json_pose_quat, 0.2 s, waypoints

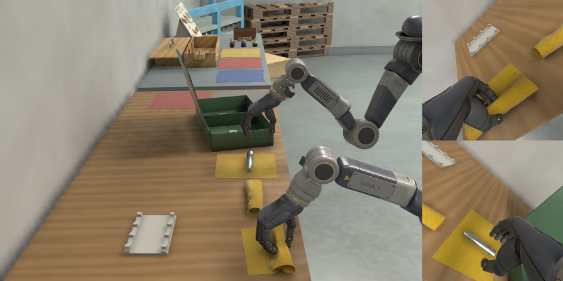R 575 -116 952, -1 0 -100, 100 0 -1, 50, tips 15 14 124, 21 79 126, 4 79 125, -12 80 122, -28 81 109. L 547 363 862, -10 0 -99, -99 3 10, 24, tips 17 -23 125, 22 -62 126, 4 -60 125, -13 -57 122, -28 -56 109. Base. Camera 621 1350 1542, 7 -92 -38, -100 -6 -4
{"right": {"position": [0.575, -0.116, 0.952], "rotation": [0.002, -0.708, -0.707, 0.002], "gripper": 0.050, "thumb": [0.015, 0.014, 0.124], "index": [0.021, 0.079, 0.126], "middle": [0.004, 0.079, 0.125], "ring": [-0.012, 0.080, 0.122], "little": [-0.028, 0.081, 0.109]}, "left": {"position": [0.547, 0.363, 0.862], "rotation": [0.036, 0.697, -0.715, -0.035], "gripper": 0.024, "thumb": [0.017, -0.023, 0.125], "index": [0.022, -0.062, 0.126], "middle": [0.004, -0.060, 0.125], "ring": [-0.013, -0.057, 0.122], "little": [-0.028, -0.056, 0.109]}, "base": [0.000, 0.000, 0.000]}

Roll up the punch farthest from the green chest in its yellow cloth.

{"right": {"thumb": [0.015, 0.015, 0.124], "little": [-0.027, 0.081, 0.109]}, "left": {"position": [0.548, 0.362, 0.868], "rotation": [0.041, 0.698, -0.714, -0.042], "gripper": 0.008, "thumb": [0.019, -0.063, 0.110], "index": [0.020, -0.040, 0.118], "middle": [0.004, -0.050, 0.121], "ring": [-0.012, -0.051, 0.120], "little": [-0.028, -0.055, 0.109]}}
